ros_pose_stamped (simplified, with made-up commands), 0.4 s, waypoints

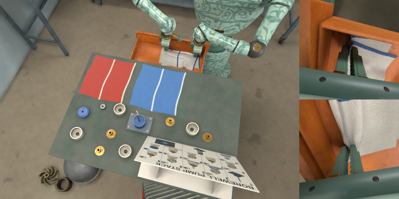R 325 -309 730, 0 0 -100, 100 0 0, 7. L 327 -115 723, 0 1 -100, 100 1 0, 7. Base. Camera 1151 -176 1821, -38 -13 -92, -24 97 -3
right_pose: {position: {x: 0.3253, y: -0.3085, z: 0.7300}, orientation: {x: 0.707, y: 0.707, z: 0.002, w: 0.001}}
right_gripper: {position: 0.0068}
left_pose: {position: {x: 0.3275, y: -0.1153, z: 0.7230}, orientation: {x: -0.704, y: -0.710, z: -0.004, w: 0.003}}
left_gripper: {position: 0.0067}
base: {forward: 0.0000, left: 0.0000, turn_left: 0.000}

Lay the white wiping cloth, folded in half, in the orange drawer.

right_pose: {position: {x: 0.3252, y: -0.3079, z: 0.7304}, orientation: {x: 0.707, y: 0.707, z: 0.002, w: 0.001}}
right_gripper: {position: 0.0261}
left_pose: {position: {x: 0.3283, y: -0.1155, z: 0.7230}, orientation: {x: -0.707, y: -0.707, z: -0.004, w: 0.003}}
left_gripper: {position: 0.0259}
